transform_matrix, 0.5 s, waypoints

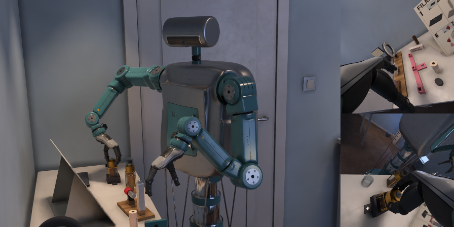R 207 -452 102, 0 0 -100, -30 95 0, 36, tips 16 22 124, 24 73 125, 6 74 125. L 358 201 207, 0 0 -100, -100 0 0, 96, tips 15 12 123, 21 -106 124, 4 -106 125. Base. Camera 1110 1307 735, -57 -80 -20, -81 59 -3
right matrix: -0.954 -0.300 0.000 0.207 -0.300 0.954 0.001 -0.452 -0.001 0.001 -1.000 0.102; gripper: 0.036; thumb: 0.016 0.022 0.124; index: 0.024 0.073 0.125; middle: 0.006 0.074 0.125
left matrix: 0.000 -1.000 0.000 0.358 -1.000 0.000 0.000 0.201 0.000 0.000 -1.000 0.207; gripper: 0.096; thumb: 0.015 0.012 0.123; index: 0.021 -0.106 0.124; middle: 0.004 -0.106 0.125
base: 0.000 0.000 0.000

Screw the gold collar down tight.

right matrix: -0.707 0.707 -0.001 0.207 0.707 0.707 0.004 -0.451 0.003 0.002 -1.000 0.101; gripper: 0.022; thumb: 0.017 0.035 0.121; index: 0.023 0.066 0.124; middle: 0.006 0.067 0.123
left matrix: 0.000 -1.000 0.000 0.359 -1.000 0.000 0.000 0.201 0.000 0.000 -1.000 0.206
base: 0.000 0.000 0.001
